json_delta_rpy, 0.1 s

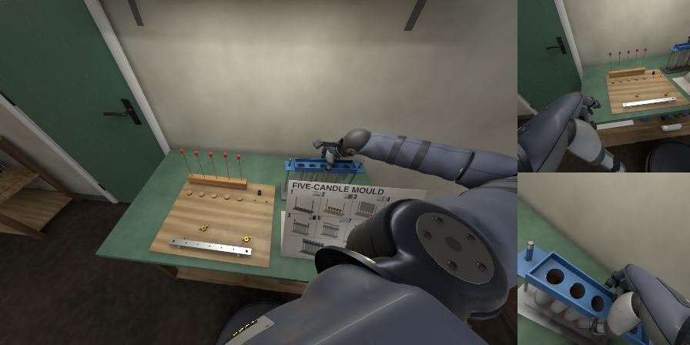R 375 -556 199, 1 -1 -100, 79 -61 1, 31, tips 15 14 124, 15 77 125, 7 43 71, -10 40 63, -21 39 57. L 401 341 332, -25 -43 -87, -87 50 0, 72, tips 15 12 123, 16 -105 124, 6 -43 74, -10 -40 66, -22 -39 60. Base. Head -35 47. Camera 115 -46 690, 56 -39 -73, -57 -82 0

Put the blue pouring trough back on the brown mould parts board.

{"right": {"position": {"x": -0.1, "y": -0.1, "z": 4.4}, "grip": 0.17}}
